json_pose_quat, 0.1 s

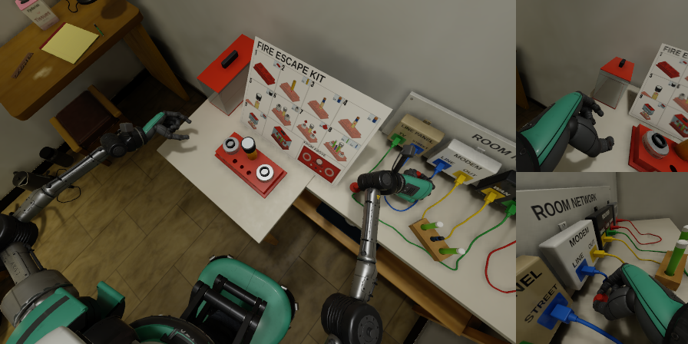R 780 -388 26, 70 -16 -69, -21 -98 1, 3, tips 15 33 125, 16 58 126, 7 44 68, -10 40 60, -21 39 54. L 608 344 97, 35 -71 -62, -90 -43 -1, 28, tips 15 -17 124, 15 -76 125, 6 -43 74, -10 -40 66, -21 -39 59. Base. Camera 401 -132 754, 24 26 -94, 44 -89 -13
{"right": {"position": [0.780, -0.388, 0.026], "rotation": [0.045, 0.915, -0.097, 0.389], "gripper": 0.003, "thumb": [0.015, 0.033, 0.125], "index": [0.016, 0.058, 0.126], "middle": [0.007, 0.044, 0.068], "ring": [-0.010, 0.040, 0.060], "little": [-0.021, 0.039, 0.054]}, "left": {"position": [0.608, 0.344, 0.097], "rotation": [0.228, 0.759, -0.482, 0.373], "gripper": 0.028, "thumb": [0.015, -0.017, 0.124], "index": [0.015, -0.076, 0.125], "middle": [0.006, -0.043, 0.074], "ring": [-0.010, -0.040, 0.066], "little": [-0.021, -0.039, 0.059]}, "base": [0.000, 0.000, 0.000]}

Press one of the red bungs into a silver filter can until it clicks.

{"right": {"position": [0.771, -0.384, 0.036], "gripper": 0.000, "thumb": [0.016, 0.048, 0.120], "index": [0.018, 0.044, 0.121], "middle": [0.007, 0.044, 0.066], "ring": [-0.010, 0.040, 0.058], "little": [-0.021, 0.039, 0.053]}, "left": {"thumb": [0.015, -0.018, 0.124], "index": [0.015, -0.077, 0.125], "middle": [0.006, -0.044, 0.075], "ring": [-0.010, -0.039, 0.066]}}
